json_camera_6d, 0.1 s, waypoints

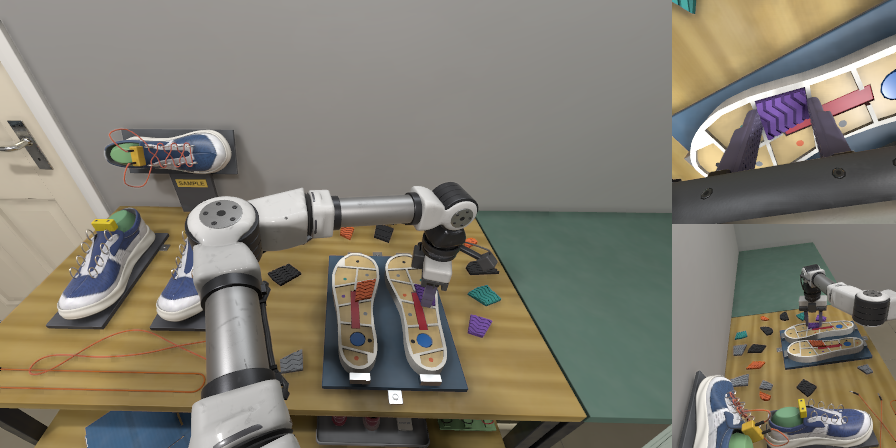R 196 145 646, 0 79 62, -26 60 -76, 45. Base. Camera 1367, 0 -78 -62
{"arm": {"position": [0.196, 0.145, 0.646], "rotation": [0.965, 0.161, -0.208, -0.263, 0.597, -0.758], "gripper": 0.045}, "base": [0.000, 0.000, 0.000]}

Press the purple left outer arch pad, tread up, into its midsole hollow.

{"arm": {"position": [0.196, 0.146, 0.647], "rotation": [0.965, 0.160, -0.208, -0.263, 0.597, -0.758], "gripper": 0.051}, "base": [0.000, 0.000, 0.000]}
